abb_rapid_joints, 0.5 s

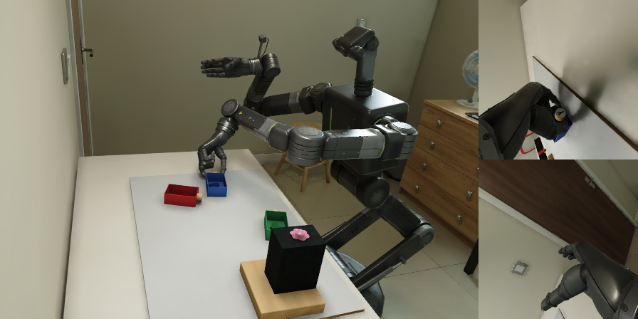R joints 66 43 -16 136 21 -96 136, 523 -256 1168, 87 49 -1, 48 -86 -14, 96, tips 15 -12 123, 21 106 124, 4 106 125, -13 107 122, -28 104 102. L joints 99 2 -89 73 45 -105 32, 599 46 888, -2 73 -69, -95 20 23, 21, tips 15 -22 124, 15 -72 125, 6 -43 75, -10 -40 66, -22 -39 60. Torso joints 182. Base. Camera 954 1085 1484, -35 -83 -44, -93 34 10
T_ROB_R: MoveAbsJ [65.5,43.2,-16.2,136.4,20.6,-96.4,135.9], vmax, fine, tool0;
T_ROB_R: g_MoveTo 96.0;
T_ROB_R: Set_thumb [14.9,-12.0,123.1];
T_ROB_R: Set_index [21.1,105.6,124.2];
T_ROB_R: Set_middle [3.9,106.3,125.3];
T_ROB_R: Set_ring [-12.6,106.7,121.6];
T_ROB_R: Set_little [-28.2,104.4,102.2];
T_ROB_L: MoveAbsJ [99.3,2.2,-89.0,72.7,44.6,-104.8,32.0], vmax, fine, tool0;
T_ROB_L: g_MoveTo 20.7;
T_ROB_L: Set_thumb [14.9,-22.1,124.2];
T_ROB_L: Set_index [15.4,-72.1,125.3];
T_ROB_L: Set_middle [6.4,-43.4,74.6];
T_ROB_L: Set_ring [-10.0,-40.2,66.1];
T_ROB_L: Set_little [-21.6,-39.2,59.6];
Set_torso [182.3];
Set_base [0.0,0.0,0.0];

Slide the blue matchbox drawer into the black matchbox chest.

T_ROB_L: MoveAbsJ [99.3,2.2,-89.0,72.8,44.6,-104.9,32.0], vmax, fine, tool0;
T_ROB_L: g_MoveTo 11.5;
T_ROB_L: Set_thumb [15.0,-28.8,124.2];
T_ROB_L: Set_index [15.0,-65.5,125.4];
T_ROB_L: Set_middle [5.6,-43.4,74.3];
T_ROB_L: Set_ring [-10.1,-39.6,66.1];
T_ROB_L: Set_little [-21.4,-39.3,59.7];
Set_base [0.0,0.1,0.0];
